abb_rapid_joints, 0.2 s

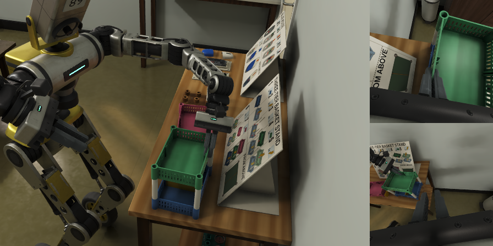R joints 4 114 20 93 -44 64 -23, 456 -367 406, 63 43 -64, 56 -83 0, 15. L joints 90 17 -84 58 -73 69 -39, 596 5 155, 12 -53 -84, -97 -23 0, 3. Torso joints 326. Base. Camera 909 -804 920, -35 72 -60, 88 47 4
T_ROB_R: MoveAbsJ [4.1,114.5,19.8,92.7,-43.6,64.4,-23.3], vmax, fine, tool0;
T_ROB_R: g_MoveTo 14.8;
T_ROB_L: MoveAbsJ [90.3,16.8,-83.8,57.8,-72.9,69.0,-38.7], vmax, fine, tool0;
T_ROB_L: g_MoveTo 2.7;
Set_torso [326.2];
Set_base [0.0,0.0,0.0];

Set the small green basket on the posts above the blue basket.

T_ROB_L: MoveAbsJ [90.2,16.8,-83.8,57.8,-72.9,68.9,-38.8], vmax, fine, tool0;
T_ROB_L: g_MoveTo 19.7;
